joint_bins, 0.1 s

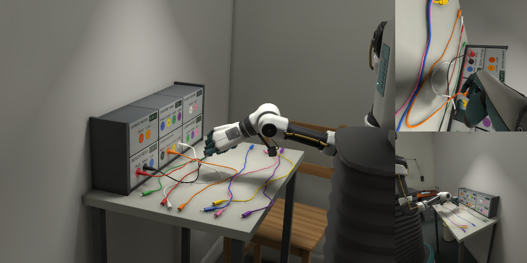R joints -4 18 110 11 -47 -54, 490 -348 68, 52 -54 -66, 71 70 -1, 7, tips 17 31 107, 18 63 108, 6 43 74, -10 40 66, -21 39 59. Torso joints 439. Base. Camera 296 1158 621, 15 -94 -30, -99 -17 2

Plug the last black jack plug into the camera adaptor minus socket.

124 132 128 125 132 138 20 128 128 128 128 128 128 128 128 128 128 128 128 128 128 128 128 128 128 128
